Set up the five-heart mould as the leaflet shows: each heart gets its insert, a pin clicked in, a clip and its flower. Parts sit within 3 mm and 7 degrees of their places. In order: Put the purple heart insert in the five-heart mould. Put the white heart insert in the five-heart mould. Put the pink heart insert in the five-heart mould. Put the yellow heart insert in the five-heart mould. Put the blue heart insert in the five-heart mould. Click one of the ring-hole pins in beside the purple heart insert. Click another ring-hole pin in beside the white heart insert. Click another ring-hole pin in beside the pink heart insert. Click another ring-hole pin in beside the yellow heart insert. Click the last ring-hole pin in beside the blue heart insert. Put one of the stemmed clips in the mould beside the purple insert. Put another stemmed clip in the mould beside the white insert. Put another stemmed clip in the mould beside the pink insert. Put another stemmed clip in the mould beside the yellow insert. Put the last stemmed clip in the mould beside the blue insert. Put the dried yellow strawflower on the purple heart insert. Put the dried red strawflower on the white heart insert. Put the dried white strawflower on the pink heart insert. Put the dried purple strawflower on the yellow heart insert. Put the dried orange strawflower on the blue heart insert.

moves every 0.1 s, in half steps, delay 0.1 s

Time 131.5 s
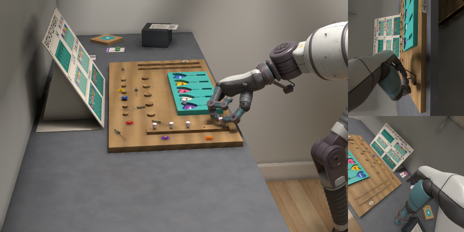C524 R501609789499600499412499453119t521486652i530630654m506630655e599478835 L536669616455567441583507444000t525458634i528432636m509445584e662587564

L497506500
hold
hold
L501496499t501496498i500504498
L501492499t502496498m500500499
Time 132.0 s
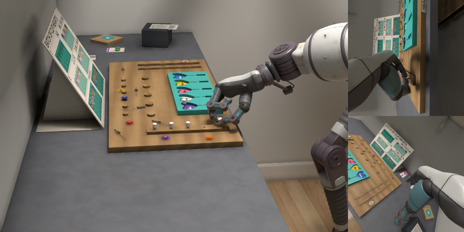C524 R501609789499600499412499453119t521486652i530630654m506630655e599478835 L536669616455567441583507444000t524458634i528432636m509445584e662588565

L500492500m500500498
Lt500497499i500503499m500500499
Lm500500501
hold
Lm500500502
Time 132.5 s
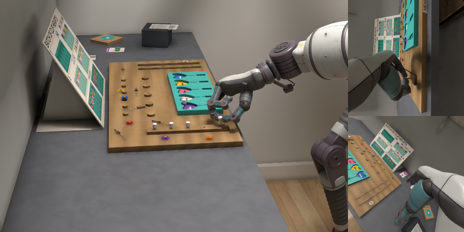C524 R501609789499600499412499453119t521486652i530630654m506630655e599478835 L536668616455567441583507444000t525458634i527432636m509445583e662587564

L501502499
L503506497499500499500
L503508497
L499506499
L497504500
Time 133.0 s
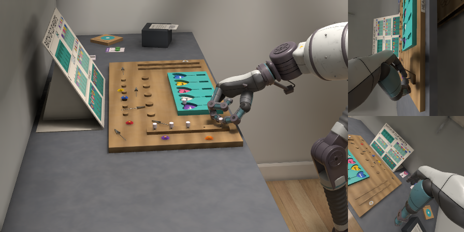C524 R501609789499600499412499453119t521486652i530630654m506630655e599478835 L536669615455567441583506444000t524457634i527432636m509445585e662588564

L497506500
hold
Lt502497499i501504498
Lm500500499
Lt501498499i500503498
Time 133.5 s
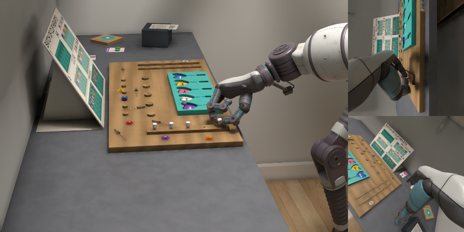C524 R501609789499600499412499453119t521486652i530630654m506630655e599478835 L536670615455567441583506444000t524457634i527432636m509445585e662588565

Lt501497499
L499498499
Lm500500501
L496498498
L494500500t500498499
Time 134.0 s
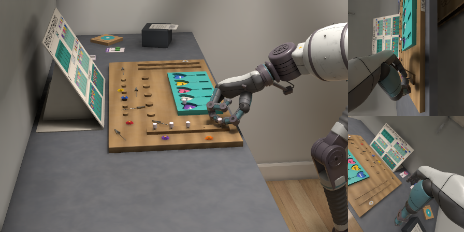C524 R501609789499600499412499453119t521486652i530630654m506630655e599478835 L535670615455567441583506444000t525457634i527432636m509445584e662588565

hold
L499502501
L500504500
hold
hold
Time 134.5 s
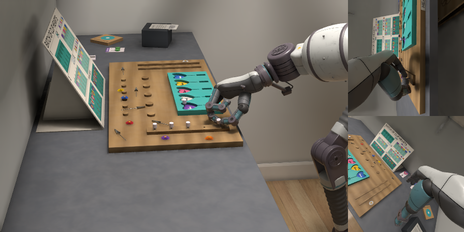C524 R501609789499600499412499453119t521486652i530630654m506630655e599478835 L535670615455567441583506444000t525458633i527432636m509445585e662588565

hold
L501502501499500501500
hold
L501502504496500504500
L501500504493500507500
L503504503493500507500
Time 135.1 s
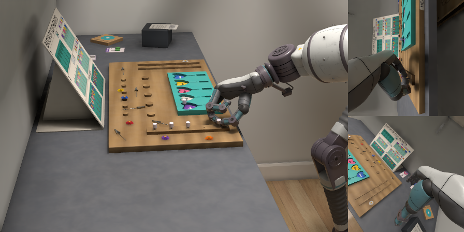C524 R501609789499600499412499453119t521486652i530630654m506630655e599478835 L535671616454564439583507444000t525458633i527432636m509445585e662590565

L503504503493500507500e499510501
L503504503494500505500
L503504503496500504500
L501504501497500503500
hold
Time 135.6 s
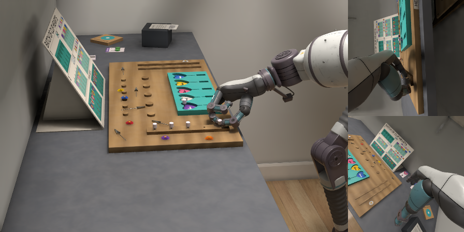C524 R501609789499600499412499453119t521486652i530630654m506630655e599478835 L535671616451559436583508444000t525458634i527432636m509445585e662593565

L501500501499500501500
hold
hold
hold
Lt500499499i500501499
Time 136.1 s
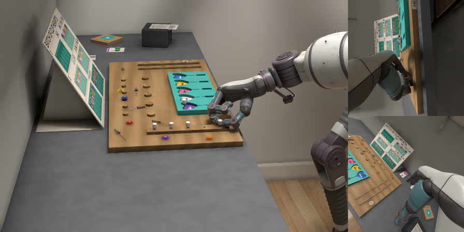C524 R501609789499600499412499453119t521486652i530630654m506630655e599478835 L536671616450558435582508444000t525458633i527432636m509445585e662593566

Lt500501500i500500501
Li500499500
Lt500501500i500499500
Lt500501500i500498499
Lt500502500i499497500m500500501
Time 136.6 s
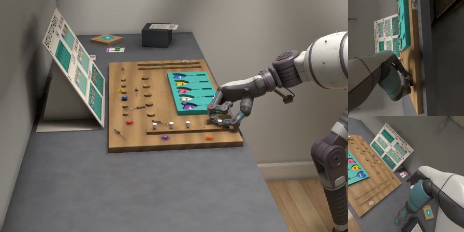C524 R501609789499600499412499453119t521486652i530630654m506630655e599478835 L536671616450558435582508444000t525459633i527432636m509445585e662593566

Lt500505500i499492500m500500503
Lt500508501i499490500
Lt500506500i499491499m500500503
Lm500501505
hold
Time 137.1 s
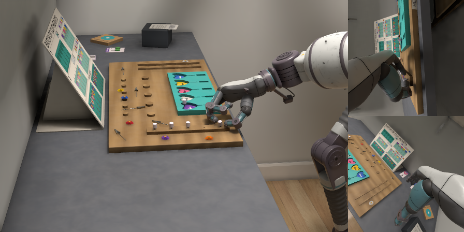C524 R501609789499600499412499453119t521486652i530630654m506630655e599478835 L536671616450558435582508444012t524465634i526421635m509445588e662593566

Lm500500503
hold
hold
L499494499509500495500t500497500i500501500
L497484497516502488500t500497499i500502499
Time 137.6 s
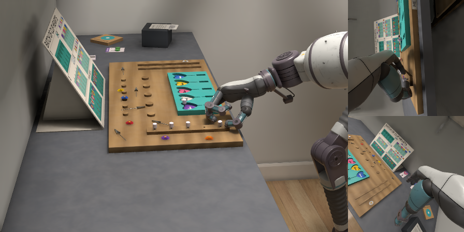C524 R501609789499600499412499453119t521486652i530630654m506630655e599478835 L536671616451560437583508444013t524466633i526419635m509446592e662592565

L497476494529502478500t500494498i501506498m500500497
L497472494540502470500t500491497i501509497m500501496e503420489
L497472494543504470500t500502501i500499501m500500501e496410493
L496474493540504473500t500503502
L497480494538502473500
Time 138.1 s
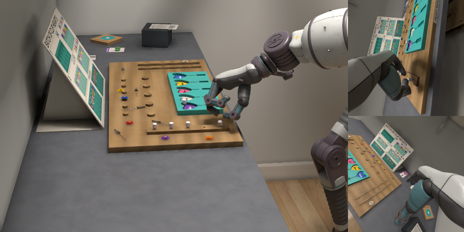C524 R501609789499600499412499453119t521486652i530630654m506630655e599478835 L536666616465584459582507444006t524461632i527424634m509446591e662578563

L495484494533502477500
L496496496527502480500
L497502497523502481500
L497502494520500484500
L497502494517500486500
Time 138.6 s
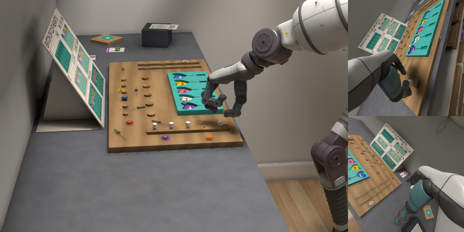C524 R501609789499600499412499453119t521486652i530630654m506630655e599478835 L536665616482597485583507444010t524463633i526420635m509446593e654554567

L497504497514500489500
L497502497509500495500e490492504
hold
hold
hold
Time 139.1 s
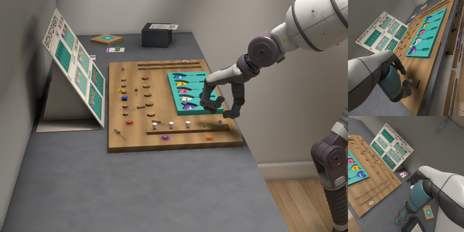C524 R501609789499600499412499453119t521486652i530630654m506630655e599478835 L535665615487599492583507444010t524463633i526420635m509446593e650550569

L500508500e503512497
L500518500e502524496
L501524499e503528494
L500522497e502526496
L501522499e502528496
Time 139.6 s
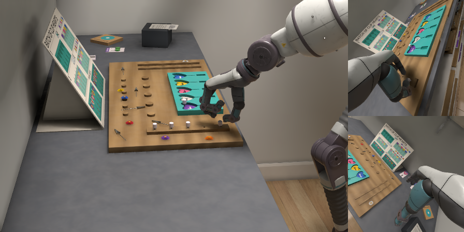C524 R501609789500600499412499453119t521486652i530630654m506630655e599478835 L536669615487599492583506444010t524463633i526420635m509446593e651554568

L497510500e504522496
Le503514497
L500502500
hold
Lt500496500i500501501
Lt500493500i500504501
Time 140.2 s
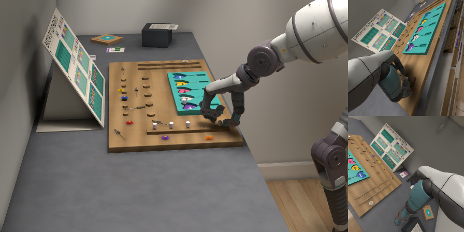C524 R501609789499600499412499453119t521486652i530630654m506630655e599478835 L535672615487599492583507444009t524463633i526420635m509446593e652559567

Li501505500
Li501506500
Li501505500
Lt500498500i500505500
Lt500501499i500501499
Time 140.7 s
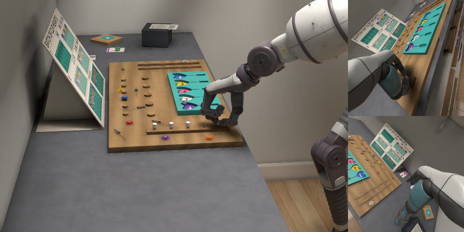C524 R501609789499600499412499453119t521486652i530630654m506630655e599478835 L535672615487599492583507444000t524456634i527427636m509446593e652559567

Lt500499498i500502498m500500498
Lt500498498i500503498m500501496
hold
Lt500496499i500504499m500500496
Lm500500496
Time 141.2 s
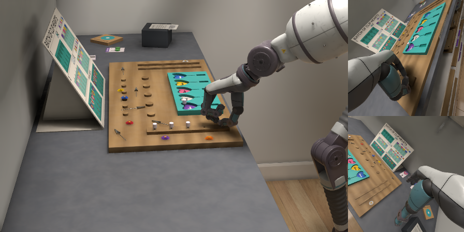C524 R501609789499600499412499453119t521486652i530630654m506630655e599478835 L535672615487599492583507444000t524457633i527429635m509446589e652559567

Lm500500496
L500498500i501504498m500500496
L500492500m500500496e506506497
L500482500m500500496e516506493
L500474500e521512491
